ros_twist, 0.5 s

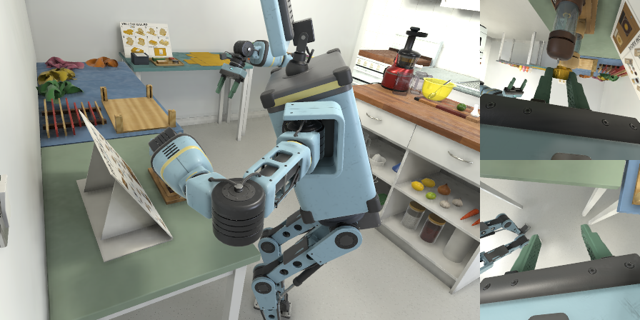R 404 -324 241, 25 42 -87, 86 -51 0, 66. L 449 181 193, 24 -81 -53, 96 28 1, 23. Base. Camera 129 1024 678, 11 -87 -49, -98 -18 11

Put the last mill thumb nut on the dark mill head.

right_twist: {linear: {x: 0.000, y: 0.000, z: 0.000}, angular: {x: 0.00, y: 0.00, z: 0.00}}
right_gripper: {position: 0.066}
left_twist: {linear: {x: 0.009, y: -0.049, z: -0.003}, angular: {x: 0.00, y: 0.00, z: -0.01}}
left_gripper: {position: 0.000}
cmd_vel: {linear: {x: 0.000, y: 0.000}, angular: {z: 0.000}}
